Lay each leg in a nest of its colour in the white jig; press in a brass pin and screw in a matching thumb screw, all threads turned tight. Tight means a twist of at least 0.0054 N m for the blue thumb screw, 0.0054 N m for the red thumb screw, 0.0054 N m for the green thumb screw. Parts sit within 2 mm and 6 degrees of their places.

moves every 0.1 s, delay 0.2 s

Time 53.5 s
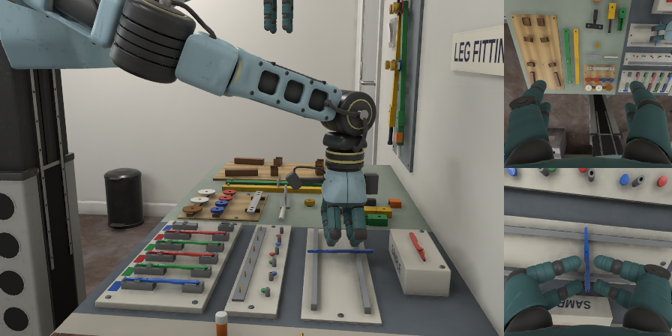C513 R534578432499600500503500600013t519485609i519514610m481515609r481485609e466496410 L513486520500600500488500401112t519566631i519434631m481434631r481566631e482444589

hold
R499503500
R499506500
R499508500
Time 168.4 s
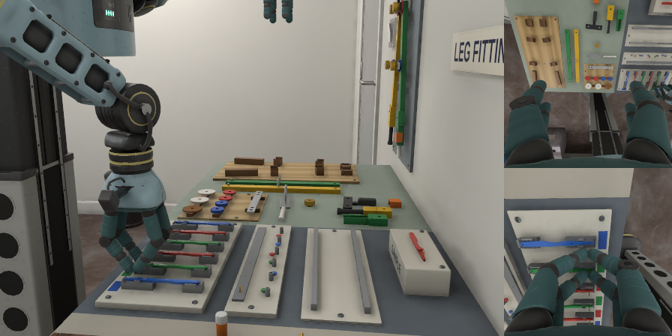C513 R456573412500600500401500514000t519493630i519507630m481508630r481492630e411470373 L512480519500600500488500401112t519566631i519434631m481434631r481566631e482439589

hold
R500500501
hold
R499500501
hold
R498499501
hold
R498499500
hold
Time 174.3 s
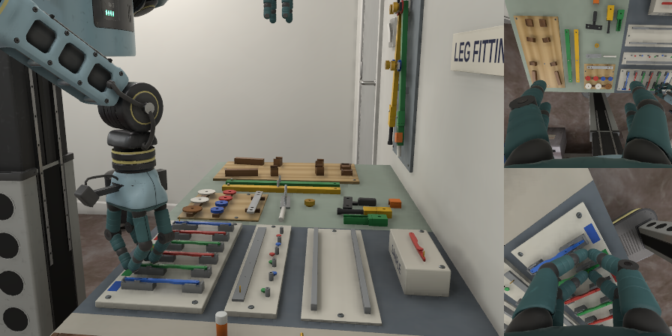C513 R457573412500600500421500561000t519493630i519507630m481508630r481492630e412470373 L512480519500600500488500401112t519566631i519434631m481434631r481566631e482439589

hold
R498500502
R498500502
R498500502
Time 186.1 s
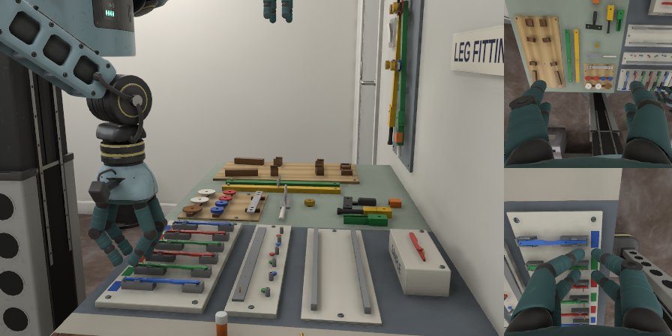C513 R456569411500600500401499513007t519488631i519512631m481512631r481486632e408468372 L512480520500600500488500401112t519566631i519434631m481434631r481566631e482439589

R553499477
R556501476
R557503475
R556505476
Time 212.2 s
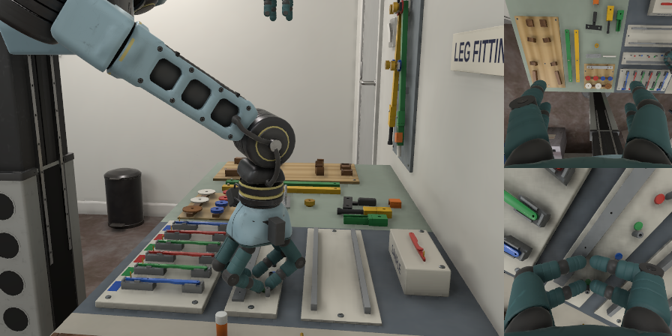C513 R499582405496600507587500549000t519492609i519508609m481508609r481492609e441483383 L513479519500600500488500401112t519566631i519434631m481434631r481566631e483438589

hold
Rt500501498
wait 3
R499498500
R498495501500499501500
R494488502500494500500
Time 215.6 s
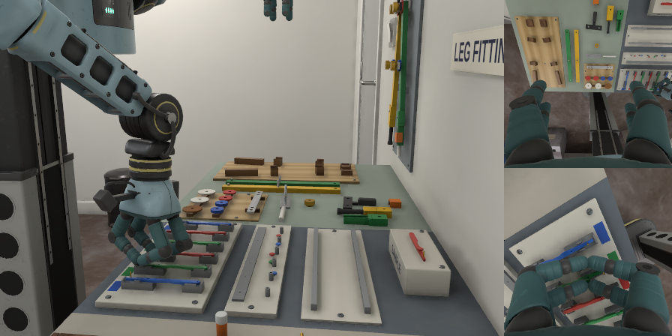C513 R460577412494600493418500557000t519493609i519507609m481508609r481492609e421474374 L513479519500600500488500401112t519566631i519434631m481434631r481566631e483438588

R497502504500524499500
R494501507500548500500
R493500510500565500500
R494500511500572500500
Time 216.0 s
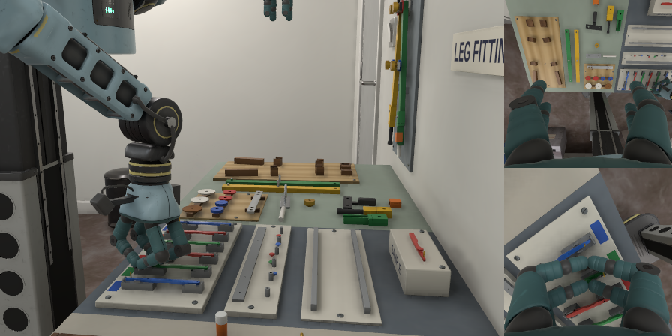C513 R459578412494600494433500575000t519493609i519507609m481508609r481492609e421475374 L512479519500600500488500401112t519566631i519434631m481434631r481566631e483438588

R496500512500574500500
R499500512500575500500
R502499512501575500500e501499500
R504499511501575500500
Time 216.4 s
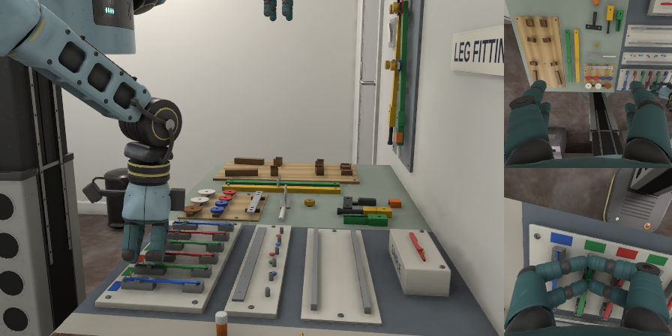C513 R458578416491600501512500599000t519493609i519507609m481508609r481492609e420476374 L513479519500600500488500401112t519566631i519434631m481434631r481566631e483438588

R507500510500575500500
R507500508500571500500m500498498
R506500506500550500500t500499500i500500499m500499499r500501499
R503499503501527500500t500497500i500503500m500502499r500498499
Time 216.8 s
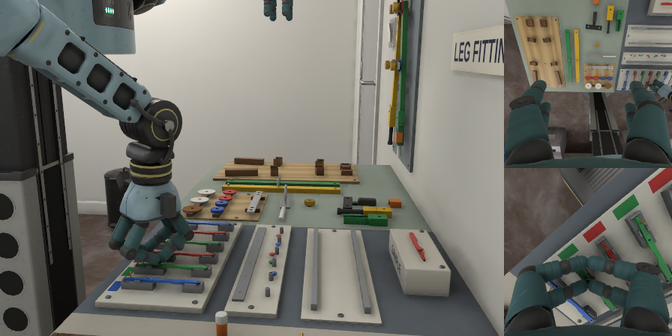C513 R460578420495600507584500554000t519493609i519507609m481508609r481492609e420476374 L513479519500600500488500401112t519566631i519434631m481434631r481566631e483438588

Rt500495500i500505500m500504500r500496500
R499499501r500496500
hold
R498500501499496500500
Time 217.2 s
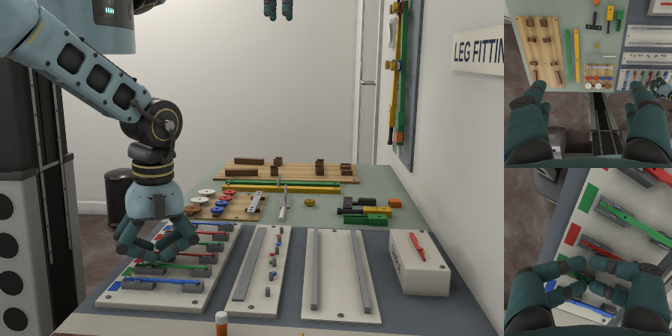C513 R461578420497600509594500533005t519489609i519510609m481510609r481489609e419476374 L513479519500600500488500401112t519566631i519434631m481434631r481566631e483438588

R496499499499475499500m500501500
R493497496500452499500
R491497493500435500500
R491497491500428500500
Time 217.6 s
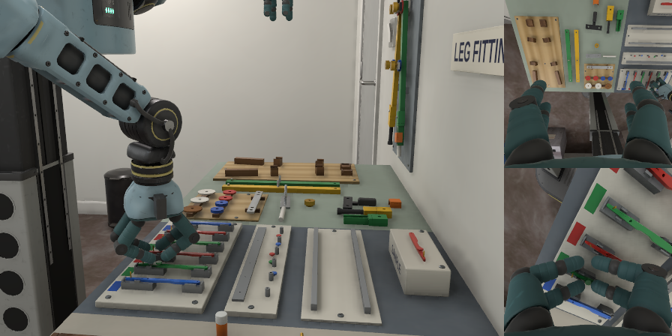C513 R460578420496600507584500554007t519488609i519512609m481512609r481488609e419476374 L513479519500600500488500401112t519566631i519434631m481434631r481566631e483438588

R493498490500426500500
R496499489499425500500
R499500489499425500500e506498500
R501501489499425500500
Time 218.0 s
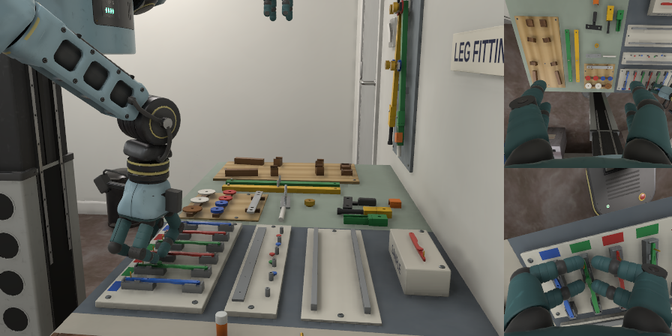C513 R458577416492600501503500600007t519488609i519512609m481512609r481488609e419475374 L512479519500600500488500401112t519566631i519434631m481434631r481566631e483438588

R504502489499425500500
R505502491500429500500
R504502494500449500500
hold
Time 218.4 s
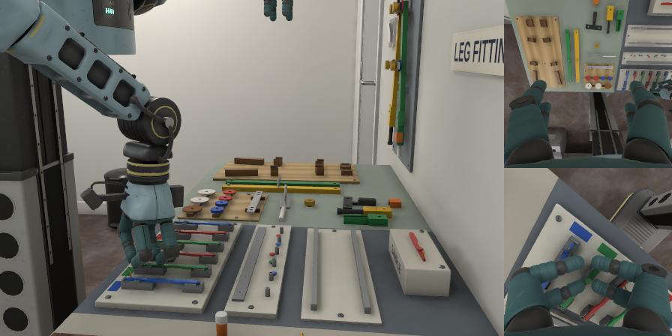C513 R459578412494600495433500575007t519488609i519512609m481512609r481488609e420474374 L513479519500600500488500401112t519566631i519434631m481434631r481566631e483438588

hold
R500499501
hold
hold
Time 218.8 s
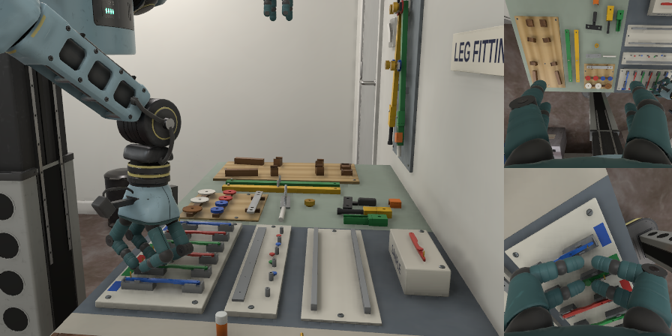C513 R460578411495600493418500557007t519488609i519512609m481512609r481488609e420474374 L513479519500600500488500401112t519566631i519434631m481434631r481566631e483438588

R500499501499500500500t500505500i500495500m500495500r500505500
hold
Rt500505500m500495500r500505500
R499499501500504500500t500504500i500495500m500495500r500505500
R496499504500524500500t500501500i500498499m500498499r500502499
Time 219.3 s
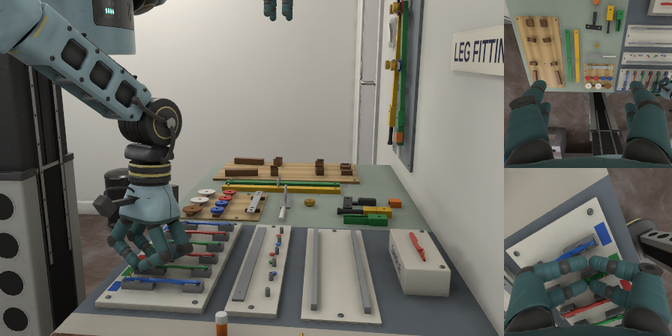C513 R460578411495600493418500557000t519493609i519508609m481508609r481492609e421474374 L513479519500600500488500401112t519566631i519434631m481434631r481566631e483438588

R494500507500548500500t500500499m500498498r500502498
R493500510500565500500i500499498
R494500511500572500500
R496500512500574500500
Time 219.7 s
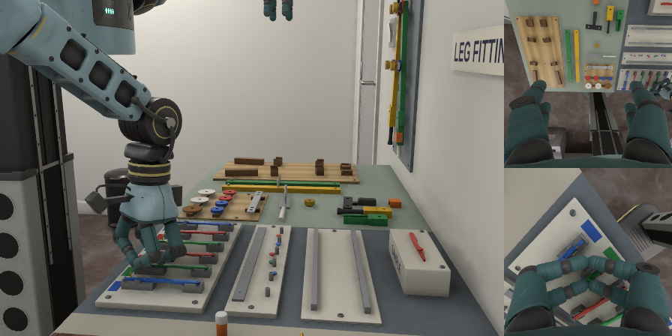C513 R458578413493600495449500586000t519493609i519507609m481508609r481492609e420475374 L513479519500600500488500401112t519566631i519434631m481434631r481566631e483438588

R499500513500575500500e501500500
R502499513500575500500
R504499512500575500500
R507500510501575500500
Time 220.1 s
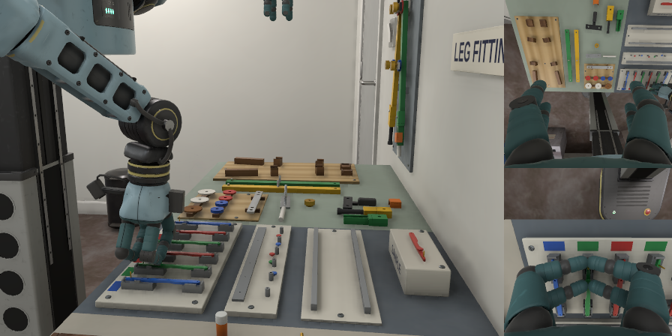C513 R458578418492600503544501590000t519493608i519507608m481508609r481492609e420475374 L512479519500600500488500401112t519566631i519434631m481434631r481566631e483438588

R508500508501571500500
R506500505500550500500t500499500i500501500m500499499r500501499
R503499503500527500500t500497500i500503500m500502499r500498499
Rt500495501i500505501m500504500r500496500
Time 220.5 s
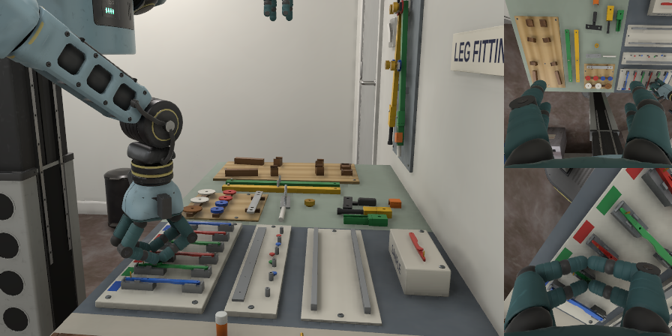C513 R461578420496600508591500541000t519493608i519507608m481508609r481492609e419476374 L512479519500600500488500401112t519566631i519434631m481434631r481566631e483438588

hold
hold
R498500500500496499500
R495499499500476500500
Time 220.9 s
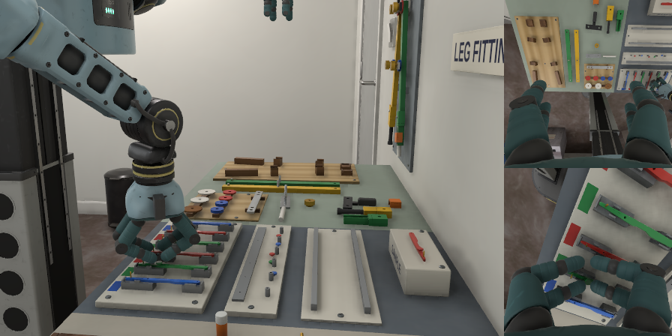C513 R461578420497600508594500533007t519488609i519511609m481511609r481489609e419476374 L513479519500600500488500401112t519566631i519434631m481434631r481566631e483438588

R492497496500452500500
R491497494500435500500
R492497491500428500500
R494498490500426500500e504497500
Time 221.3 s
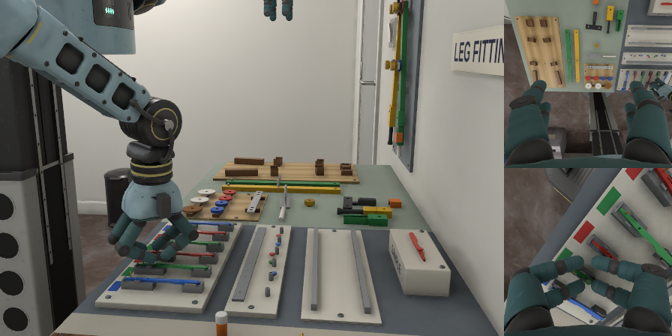C513 R459578419494600506571500570008t519488609i519512609m481512609r481488609e419476374 L513479519500600500488500401112t519566631i519434631m481434631r481566631e483438588

R496499489500425500500e506496500
R499500488499425500500
R501501488499425500500
R504501489499425500500
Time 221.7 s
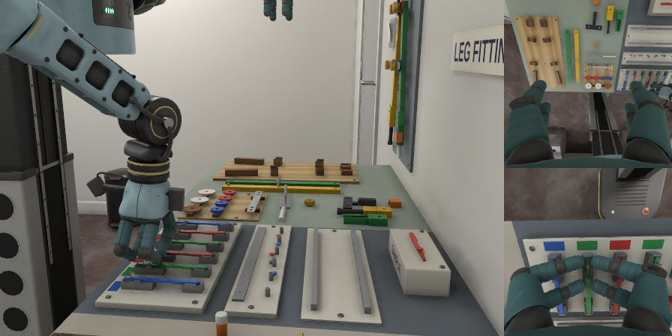C513 R458577415491600500492500600008t519488609i519512609m481512609r481488609e420474374 L513479519500600500488500401112t519566631i519434631m481434631r481566631e483438588

R506502491500429500500t500505500i500495500m500495500r500505500
R504501495500449500500
Rt500505500i500495500m500495500r500505500
R500500500t500505500i500495500m500495500r500505500
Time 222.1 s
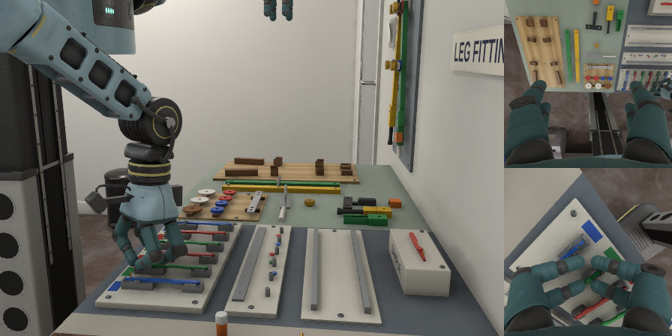C513 R460578412494600494423500564001t519491609i519509609m481509609r481491609e421474374 L513479519500600500488500401112t519566631i519434631m481434631r481566631e483438588

Rt500502498i500498498m500498498r500502498
Rt500501498
R499500501500504500500
R496500504500524500500
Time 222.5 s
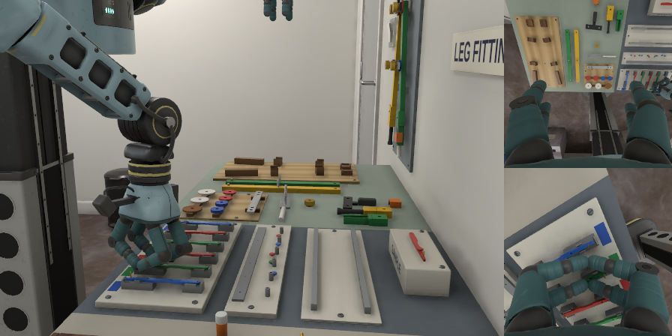C513 R460578411495600493418500557000t519494609i519507609m481508609r481492609e421474374 L512479519500600500488500401112t519566631i519434631m481434631r481566631e483438588

R494499507500548500500
R493499510500565500500
R495499511500572500500
R497500512500574500500
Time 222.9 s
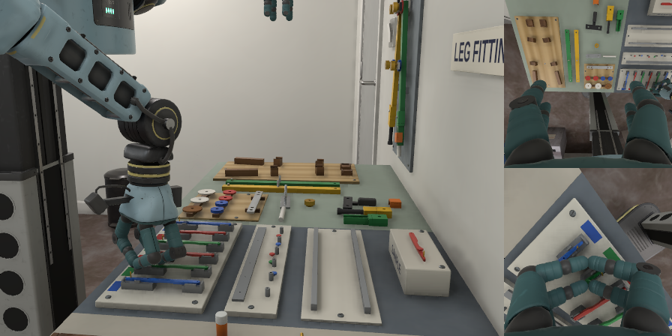C513 R458578413493600496449500586000t519493608i519507608m481508609r481492609e420475374 L513479519500600500488500401112t519566631i519434631m481434631r481566631e483438588

R499500513500575500500
R502500513500575500500e502502501
R505499512500575500500e502500500
R507499510500575500500
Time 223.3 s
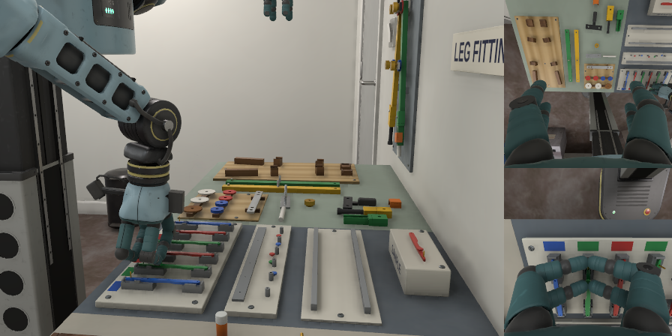C513 R458578417492600503534500594000t519493608i519507608m481508609r481492609e419476374 L512479519500600500488500401112t519566631i519434631m481434631r481566631e483438588

R508499508501571500500
R506500505501551500500t500499500i500500499m500499499r500501499
Rt500496501i500503501m500502500r500498500
Rt500495501i500505501m500504500r500496500
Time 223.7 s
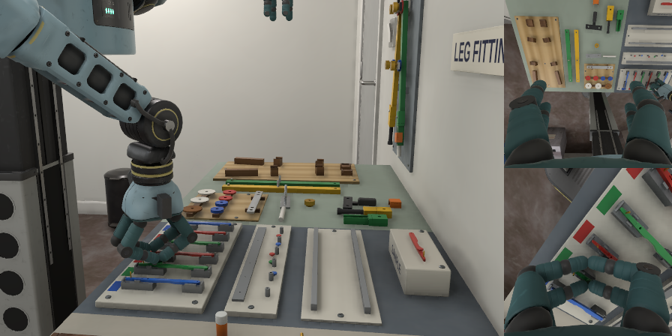C513 R461578420496600508591500541000t519493608i519507608m481508609r481492609e419476374 L513479519500600500488500401112t519566631i519434631m481434631r481566631e483438588

R499499501
hold
R498499501500496500500
R496498499500476500500
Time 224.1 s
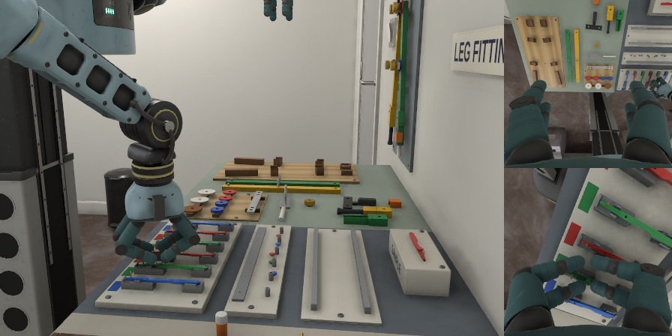C513 R461578420497600509594500533007t519488609i519511609m481511609r481489609e419476374 L513479519500600500488500401112t519566631i519434631m481434631r481566631e483438588

R493497496500452500500
R491497493500435500500
R491498491499428500500
R493498490499426500500
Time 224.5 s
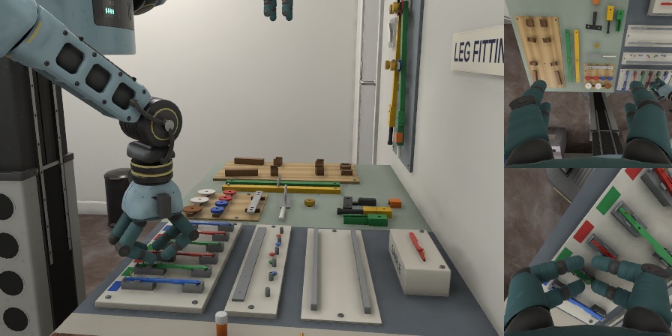C513 R459578419494600507571500570007t519488609i519512609m481512609r481488609e419475374 L513479519500600500488500401112t519566631i519434631m481434631r481566631e483438588

R496499489500425500500e504497500
R499500489500425500500e505497500
R502501489500425500500
R504501490499425500500
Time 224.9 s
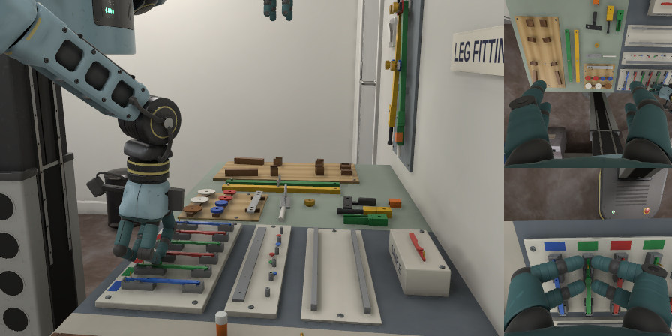C513 R458577415491600500492500600007t519488609i519512609m481512609r481488609e420475374 L512479519500600500488500401112t519566631i519434631m481434631r481566631e483438588

R505502491499429500500
R504501494499449500500
hold
hold
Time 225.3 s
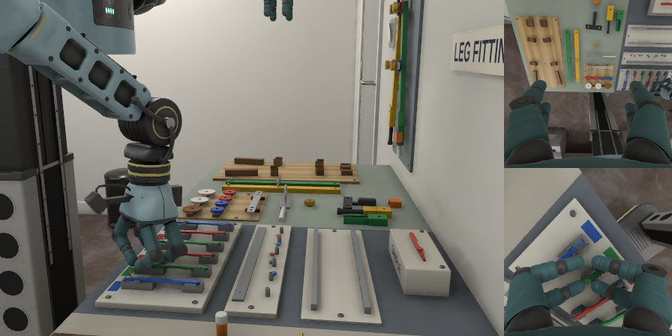C513 R459578412494600493423500563007t519488609i519512609m481512609r481488609e420475374 L513479519500600500488500401112t519566631i519434631m481434631r481566631e483438588

R499499501500498500500
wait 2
Rt500505500i500495500m500495500r500505500
hold
Rt500505500i500495500
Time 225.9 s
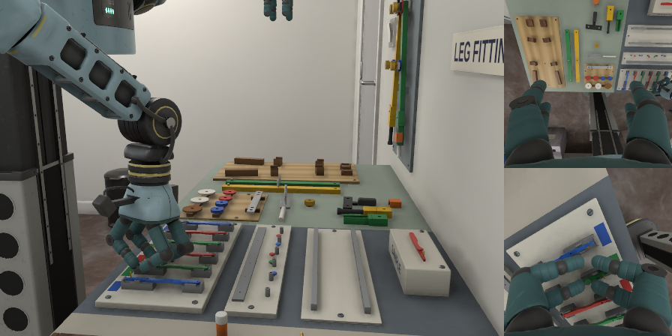C513 R460578411495600493418500557007t519488609i519512609m481512609r481488609e420475374 L513479519500600500488500401112t519566631i519434631m481434631r481566631e483438588

R499500501500504500500t500504500i500495500m500495500r500505500
R497500504500524500500t500501499i500498499m500498499r500502499
R494500507500548500500t500501498i500498498m500498498r500502498
R493501510500565500500
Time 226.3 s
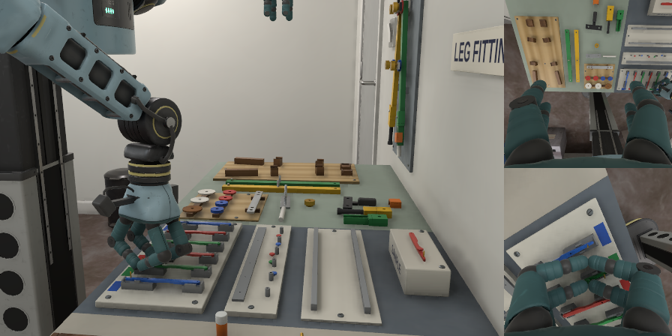C513 R460578411495600493420500559000t519494610i519507610m481508610r481492610e420475374 L512479519500600500488500401112t519566631i519434631m481434631r481566631e483438588

R494500511500572500500
R497500512500574500500
R499500513500575500500e501500500
R502500513500575500500i500499499
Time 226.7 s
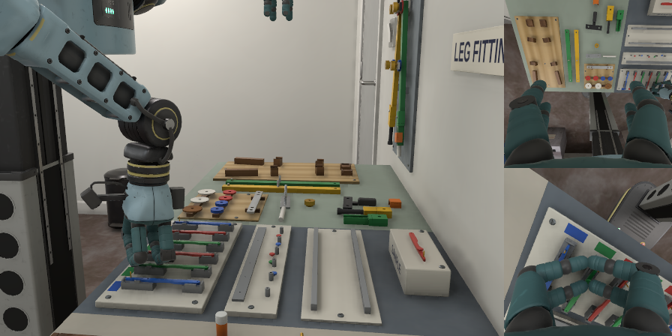C513 R458578415492600498480500598000t519493609i519507609m481508609r481492609e420475374 L513479519500600500488500401112t519566631i519434631m481434631r481566631e483438588

R505500512500575500500
R507500510501575500500
R508500508501571500500
R505500505501550500500t500499500i500500499m500499499r500501499
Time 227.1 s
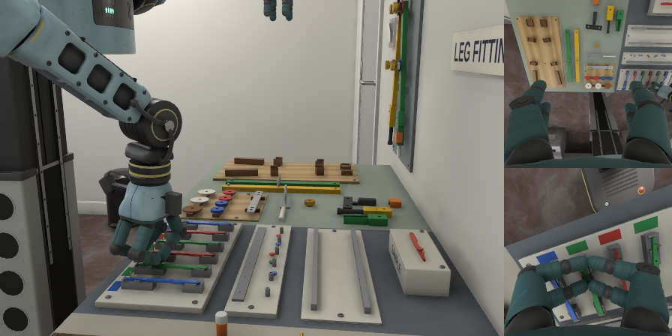C513 R459578419493600505562501578000t519493608i519507609m481508609r481492609e420476374 L512479519500600500488500401112t519566631i519434631m481434631r481566631e483438588

R502499503500527500500t500497500i500503500m500502500r500498500
R500499501t500495500i500505500m500504500r500496500
hold
Rt500497501
